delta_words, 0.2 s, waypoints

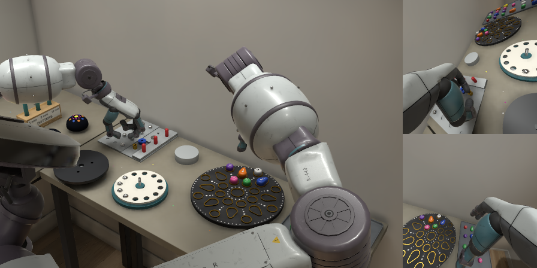R 173 683 1058, 0 100 0, 80 0 60, 119, tips 21 -14 152, 30 130 154, 6 130 155. L -238 908 1383, -7 100 -2, -99 -8 -15, 8, tips 24 -38 133, 26 -78 135, 9 -54 93. Camera 962, 1 54 84, 100 -2 0

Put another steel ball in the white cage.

R right 0 tipaway 0 L left 6 down 2 away 49 tipaway 0t500500500i500500500m500500500
